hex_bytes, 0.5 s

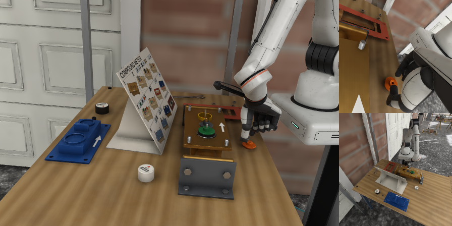R 311 481 914, 0 100 0, 61 0 80, 14, tips 24 42 155, 25 92 157, 9 62 106, -14 57 93, -31 56 85. Base. Camera 516, 2 40 92, 100 -6 0

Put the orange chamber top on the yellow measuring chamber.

7CF819871800800800E57800800800800800800800800800800800800800800800800800800
